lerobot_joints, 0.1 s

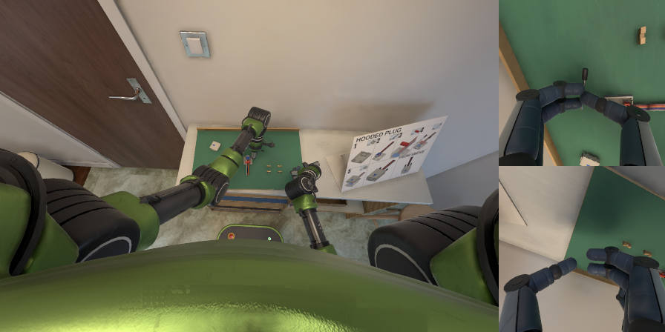R joints -17 -25 114 -57 -60 -75, 438 -219 92, 54 0 -84, -42 87 -27, 12, tips 0 -15 129, 12 14 130, -12 14 131. L joints -25 25 61 7 -112 12, 549 -10 45, 23 -8 -97, -94 23 -24, 0, tips 0 6 128, 12 -6 131, -12 -6 131. Torso joints 697. Camera 91 2 899, 39 2 -92, 6 -100 0
{"right_j1.pos": -17.0, "right_j2.pos": -25.2, "right_j3.pos": 114.5, "right_j4.pos": -57.5, "right_j5.pos": -60.3, "right_j6.pos": -75.0, "right_grip.pos": 10, "right_thumb_x.pos": 0.0, "right_thumb_y.pos": -15.3, "right_thumb_z.pos": 129.4, "right_index_x.pos": 11.5, "right_index_y.pos": 14.4, "right_index_z.pos": 130.2, "right_middle_x.pos": -11.5, "right_middle_y.pos": 14.2, "right_middle_z.pos": 130.7, "left_j1.pos": -25.2, "left_j2.pos": 25.3, "left_j3.pos": 61.4, "left_j4.pos": 6.6, "left_j5.pos": -111.9, "left_j6.pos": 11.6, "left_grip.pos": 0, "left_thumb_x.pos": 0.0, "left_thumb_y.pos": 6.1, "left_thumb_z.pos": 128.4, "left_index_x.pos": 11.5, "left_index_y.pos": -5.7, "left_index_z.pos": 130.7, "left_middle_x.pos": -11.5, "left_middle_y.pos": -6.0, "left_middle_z.pos": 130.8, "t1.pos": 697.5}

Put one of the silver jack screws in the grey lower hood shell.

{"right_j1.pos": -17.0, "right_j2.pos": -25.2, "right_j3.pos": 114.5, "right_j4.pos": -57.5, "right_j5.pos": -60.3, "right_j6.pos": -75.0, "right_grip.pos": 10, "right_thumb_x.pos": 0.0, "right_thumb_y.pos": -15.2, "right_thumb_z.pos": 129.5, "right_index_x.pos": 11.5, "right_index_y.pos": 13.9, "right_index_z.pos": 130.0, "right_middle_x.pos": -11.5, "right_middle_y.pos": 14.4, "right_middle_z.pos": 130.9, "left_j1.pos": -25.5, "left_j2.pos": 20.7, "left_j3.pos": 69.3, "left_j4.pos": 5.3, "left_j5.pos": -109.5, "left_j6.pos": 9.4, "left_grip.pos": 0, "left_thumb_x.pos": 0.0, "left_thumb_y.pos": 3.2, "left_thumb_z.pos": 127.0, "left_index_x.pos": 11.5, "left_index_y.pos": -3.0, "left_index_z.pos": 129.4, "left_middle_x.pos": -11.5, "left_middle_y.pos": -2.9, "left_middle_z.pos": 128.6, "t1.pos": 697.5}
